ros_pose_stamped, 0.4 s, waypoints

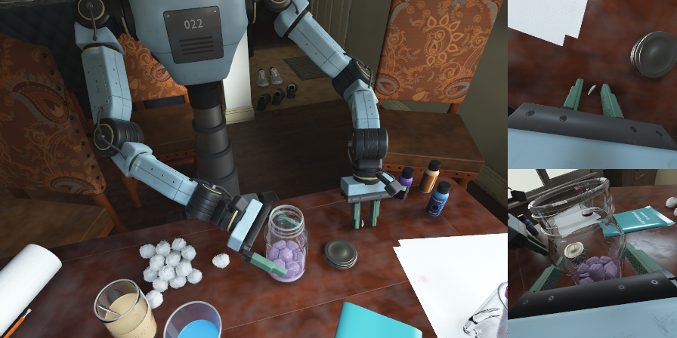R 586 106 72, 56 76 -32, 80 -60 -1, 110. L 522 327 14, 29 -3 -96, -9 -100 0, 34. Camera 951 -29 614, -76 14 -64, 23 97 -5
right_pose: {position: {x: 0.5857, y: 0.1063, z: 0.0720}, orientation: {x: -0.725, y: -0.363, z: -0.521, w: 0.266}}
right_gripper: {position: 0.1100}
left_pose: {position: {x: 0.5222, y: 0.3266, z: 0.0144}, orientation: {x: 0.988, y: -0.047, z: 0.145, w: 0.007}}
left_gripper: {position: 0.0337}

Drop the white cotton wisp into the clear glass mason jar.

right_pose: {position: {x: 0.5859, y: 0.1069, z: 0.0714}, orientation: {x: -0.724, y: -0.364, z: -0.523, w: 0.264}}
right_gripper: {position: 0.0499}
left_pose: {position: {x: 0.5221, y: 0.3254, z: 0.0134}, orientation: {x: 0.988, y: -0.047, z: 0.145, w: 0.008}}
left_gripper: {position: 0.0062}
